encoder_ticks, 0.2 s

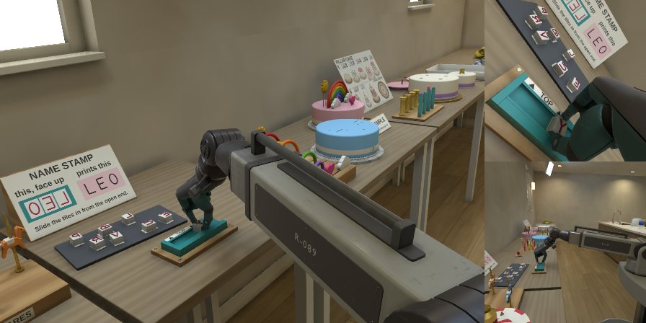R joints 16 96 49 7 -59 -30, 667 -152 903, 2 -19 -98, 99 14 -1, 4, tips 16 30 122, 16 65 123, 7 33 70, -8 29 64, -17 31 57. Torso joints 548. Base. Camera -41 364 1358, 69 -64 -34, -70 -71 -6
2230,3140,49,2127,1381,1711,4,16,30,122,16,65,123,7,33,70,-8,29,64,-17,31,57,548,0,0,2048

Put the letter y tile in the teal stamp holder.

2193,3140,38,2102,1380,1752,0,18,53,112,19,42,116,7,33,70,-9,29,63,-16,31,58,548,0,0,2048
